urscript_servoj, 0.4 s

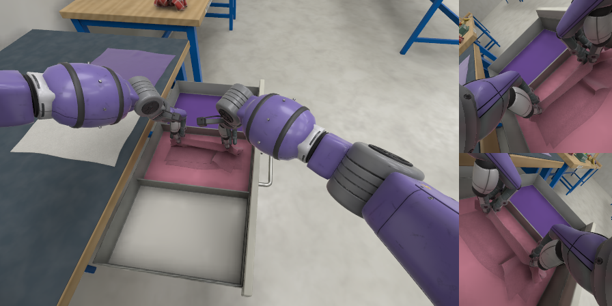R joints 84 4 -72 62 37 -67 42, 579 59 752, -20 -6 -98, 94 25 -21, 0, tips 14 40 125, 22 50 126, 4 50 125, -13 47 122. L joints 107 41 -112 77 71 -38 37, 585 215 751, -21 5 -98, -95 22 21, 0, tips 15 -40 125, 22 -51 126, 5 -50 125, -13 -47 122. Torso joints 408. Base. Head 6 54. Camera 167 7 1278, 58 6 -81, 10 -99 0
servoj([1.4637, 0.0695, -1.2522, 1.0768, 0.6372, -1.1688, 0.7388]) # right
rq_move(255) # right
set_thumb([0.014, 0.040, 0.125]) # right
set_index([0.022, 0.050, 0.126]) # right
set_middle([0.004, 0.050, 0.125]) # right
set_ring([-0.013, 0.047, 0.122]) # right
servoj([1.8687, 0.7107, -1.9596, 1.3464, 1.2361, -0.6663, 0.6459]) # left
rq_move(255) # left
set_thumb([0.015, -0.040, 0.125]) # left
set_index([0.022, -0.051, 0.126]) # left
set_middle([0.005, -0.050, 0.125]) # left
set_ring([-0.013, -0.047, 0.122]) # left
set_torso([0.408])
set_base([0.000, 0.000, 0.0000])
set_head([0.1009, 0.9493])

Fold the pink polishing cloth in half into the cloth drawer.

servoj([1.4645, 0.0178, -1.2465, 0.9546, 0.6763, -1.1537, 0.6767]) # right
set_thumb([0.018, 0.071, 0.111]) # right
set_index([0.019, 0.031, 0.116]) # right
set_middle([0.005, 0.042, 0.121]) # right
servoj([1.8322, 0.6604, -1.9496, 1.2534, 1.3197, -0.6867, 0.5592]) # left
rq_move(254) # left
set_thumb([0.018, -0.070, 0.110]) # left
set_index([0.019, -0.032, 0.117]) # left
set_middle([0.005, -0.041, 0.121]) # left
set_base([0.000, 0.000, 0.0003])
